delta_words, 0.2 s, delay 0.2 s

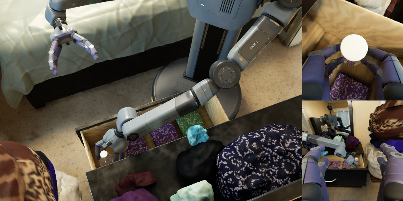R -298 1084 722, 40 7 -91, -92 4 -40, 151, tips 22 -87 176, 22 87 176, -22 87 176, -22 -87 176. L -191 1429 418, -41 81 -42, -72 0 70, 44, tips 22 31 175, 22 -32 175, -22 -34 176, -22 32 176. Camera 1548, 1 89 45, 100 -1 0

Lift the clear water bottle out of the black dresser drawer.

R right 0 L left 8 up 40 away 20 tipaway 0 close 16t500486496i500522494m500520495r500478493
